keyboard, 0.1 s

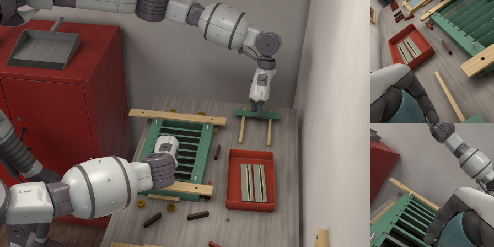R -60 1078 1144, 8 91 40, 18 -40 90, 8, tips 22 34 154, 30 62 151, 6 63 151. L 254 1103 1447, 4 98 21, 17 -21 96, 38, tips 17 6 153, 29 -52 142, 7 -53 138. Base. Camera 1167, 0 63 78, 100 1 0

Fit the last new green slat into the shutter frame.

R> a1 L> x1
